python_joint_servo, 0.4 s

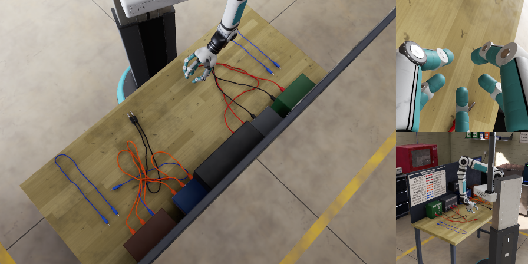R joints -50 62 122 119 -44 114, 335 90 98, 22 -69 -69, -97 -8 -23, 46, tips 0 -30 146, 29 -9 146, 18 25 147, -18 25 147, -29 -10 147. Torso joints 932. Base. Camera 952 -174 1351, -27 15 -95, 37 93 4
arm.servo_j([-0.870, 1.087, 2.125, 2.071, -0.769, 1.981])
arm.gripper.move(0.046)
arm.move_thumb(0.000, -0.030, 0.146)
arm.move_index(0.029, -0.009, 0.146)
arm.move_middle(0.018, 0.025, 0.147)
arm.move_ring(-0.018, 0.025, 0.147)
arm.move_little(-0.029, -0.010, 0.147)
torso.move(0.932)
base.move(0.000, 0.000, 0.000)

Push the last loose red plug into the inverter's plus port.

arm.servo_j([-0.926, 1.132, 2.019, 2.484, -0.779, 1.892])
arm.move_ring(-0.018, 0.026, 0.146)
